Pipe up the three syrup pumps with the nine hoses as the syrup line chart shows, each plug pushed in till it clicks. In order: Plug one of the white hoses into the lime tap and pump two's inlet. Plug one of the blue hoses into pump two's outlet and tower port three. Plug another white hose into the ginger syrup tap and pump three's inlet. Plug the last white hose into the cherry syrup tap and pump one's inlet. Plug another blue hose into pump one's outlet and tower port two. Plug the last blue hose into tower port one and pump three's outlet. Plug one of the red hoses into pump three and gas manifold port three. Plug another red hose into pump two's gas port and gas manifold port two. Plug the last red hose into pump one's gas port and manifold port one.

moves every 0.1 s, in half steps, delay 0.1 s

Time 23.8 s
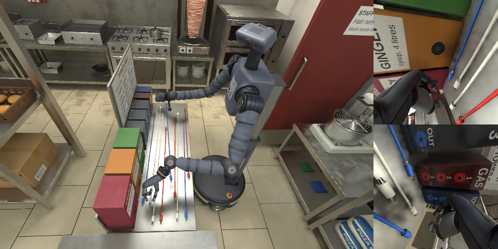C544 R457731561497568573400500497009t515530624i515564625m506544575r490540566l478539559e558698553 L465731346502568427600500503009t515470625i515436625m506456574r490460566l478461560e568693373

hold
hold
R500508497 L498520507t500502500i500498500
R500516494 L493540517
R499518493 L493548522
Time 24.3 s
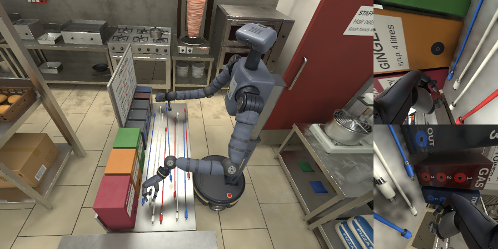C544 R457732561498568573400500497009t515530624i515564625m506544575r490540566l478539559e558698552 L465733346502568427600500503009t515471625i515436625m506456574r490460566l478461560e568693374

R500518494 L493546522
R500516494 L496538520
R502518493 L497526518
R502532487 L496516514
R501546483 L492506507
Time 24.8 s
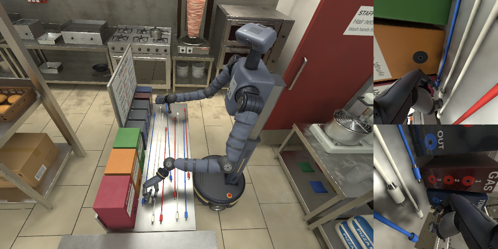C544 R457737559498568573400500497009t515530624i515564625m506544575r490540566l478539559e558699550 L463744352502568427600500503012t515472625i515435625m506456574r490460566l478461560e565697380

R501540480 L494504502500498500500
R501526480 L498506501
R501516486 L501506502500500500500
R500508494 L500506500
R500504500 L500504500
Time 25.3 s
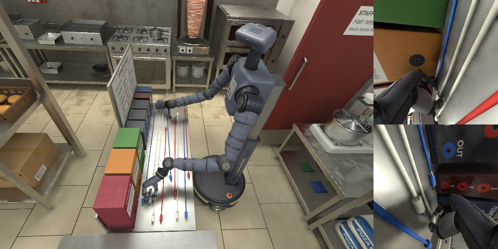C544 R458746554498568573400500497009t515530624i515564625m506544575r490540566l478539559e558700546 L462746353502568427600500503012t515472625i515435625m506456574r490460566l478461560e564697382

hold
hold
hold
Rt500504500i500496500 Lt501494500i500503500
Rt500505500i501495500 Lt500494500i500504500
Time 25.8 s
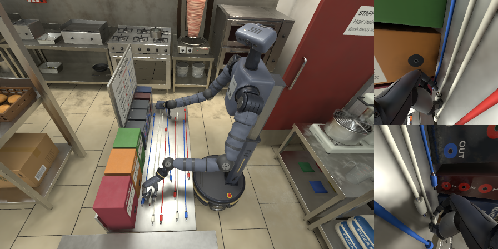C544 R458747554498568573400500497009t515530624i515564625m506544575r490540566l478539559e558700546 L462747353502568427600500503012t515472625i515435625m506456574r490460566l478461560e564697382

R500500500i501495500 Lt500494500
Rt500499500i500499500 Lt500495500i500504500
Rt501511497i502489496m500500498r500500499l501500499 Lt500499500i500504500
Rt503522492i504478491m500500497r500500497l501500497 Lt501489496i501510497m500500499r500500499l501500499
Rt504530487i506471486m500500497 Lt502478491i503520492m500500497r500500497l501500497
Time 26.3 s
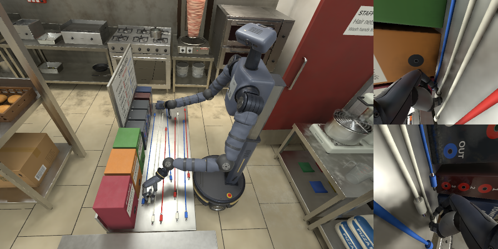C544 R458747554497568573400500497004t515532624i516560625m506544574r490540566l478539559e558700546 L462747353502568427600500503004t515466625i515438626m506456574r490460566l478461560e564697382

Ri504472486m500500497r500500497l501500497 Lt504469485i506528486
Rt504529487i504471486m500500497r500500497l501501498 Lt504471487m500500497r500500497l501500497
Rm500500497l501501498 Lt504470487i506528486m500500497r500500497l501500498
Rm500500497r500500497l500500498 Lm500500497l500500498
Lm500500497r500500497l500500498
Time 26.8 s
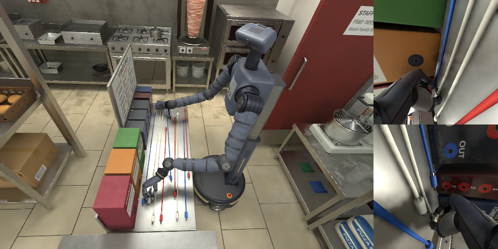C544 R458747554498568573400500497002t514535624i516559625m506544569r490540561l479540555e558700546 L462747353502568427600500503001t515464624i516440625m506456570r490460562l479461556e564697382

Rm500500497r500501497l500500498
R500496500 L500496500m500500497r500499497l500499498
R503476500m500500497l500501498e499498511 L501476502
R503452500e498494525 L503452500
R504426499m500501498r500501499l500501499e498494525 L506426500m500500497r499499498l500499498
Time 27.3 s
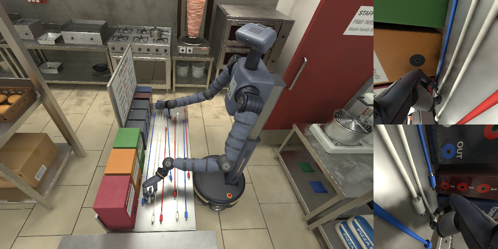C544 R458745554498568573400500497002t515535624i516559625m506544565r490541558l479540552e558699547 L462744353502568427600500503001t515464624i516440625m507456566r490459558l479460553e564697381

R507410502e499494520 L508408501
R520404504502500499500e503496521 L520404504500500497500
R535410510502500496500t505529487m500500499r499501499l500501499 L536410508500500494500m500499499r500498499
R561438516499498493500 L564438516499500490500e537486466
R585468525501496492500 L589468524498502486500e555488469
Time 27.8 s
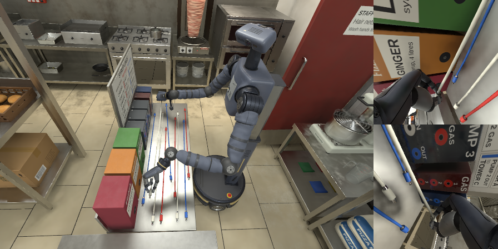C544 R462721555498568573400501496002t515535624i516559625m507545563r490542557l478541551e559698554 L467722354503568427600499503001t515464624i516440625m507456563r490458556l478459551e568694374

R596488528502496490500 L601488529498504483500
R600498530501498489500 L603496528500502482500
R597502530501498489500 L602502526500502482500
R596502528502496487500 L600502527500502482500
R599502529502496487500 L603502528500502482500
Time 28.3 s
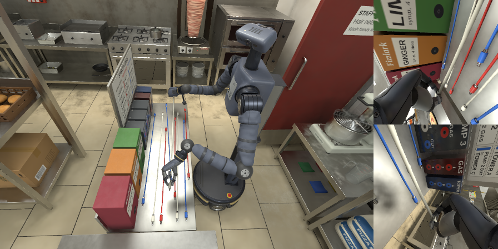C544 R487717562500568573401509492002t515535624i516559625m507545563r490542556l478542551e578700566 L493717361510567426599485499002t515464624i516440625m507455563r490457556l478459551e585691367

R599502529501498489500 L603502528500502482500
R599502529501498489500e581472549 L604502529498504483500
R593500523501496489500e576466548 L599500529498506483500
R569494501502488487500 L572494528497512479500
R541490478505478485500 L540490529496518474500
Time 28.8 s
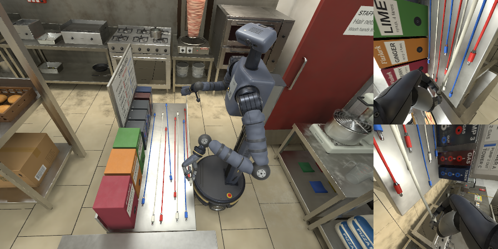C544 R514717569504567574403519488002t515535624i516559625m507545563r490542556l478542551e601694579 L521717369517564425595470495002t515464624i516440625m507455563r490457556l478459551e604686365

R516486460505474485500 L514488525495524473500
R502484451504474486500 L498486523493526474500
R498484446504472486500 L494484524493528474500
R497482444505470488500 L495484525495528475500
R492482438502470490500 L492484528494530481500t503471487i506529486
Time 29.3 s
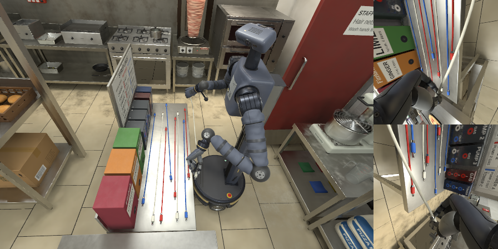C544 R519713558494564577412533466002t515535624i516559625m507545563r490542556l478542551e599693581 L526713376513556418582447476002t515464624i516440625m507455563r490457556l478459551e599683360

R487484430501468492500 L484484530495534485500
R482486421499466496500 L476484534498534489500
R477486415499464498500 L472486535499536493500
R474486412498462501500 L468488536500536497500
R471488411497462503500 L466488537503536500500
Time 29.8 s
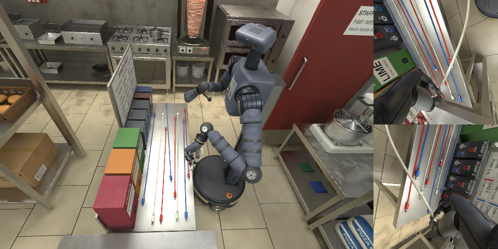C544 R514708537473563573429538441002t516535624i516559625m507545563r490542556l478542551e588697574 L520709385493552415563436456002t515464624i516440625m507455563r490457556l478459551e588682358

R471488411494464502500 L466488537501536502500
R468488411494464502500 L466488537501538502500
R466494411494462502500 L462490535504538502500
R458500412493464504500 L455496534507536502500
R449512420490466503500 L447506530510532502500
